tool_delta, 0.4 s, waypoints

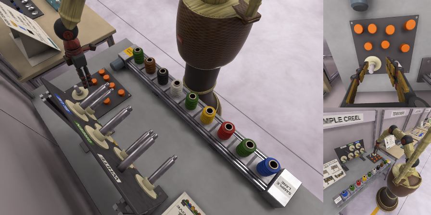R -402 717 585, -12 99 -7, 64 3 -77, 58. Base. Camera 820, -2 86 50, 100 2 0

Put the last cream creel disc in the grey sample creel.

R451474546496516498500 B500500500
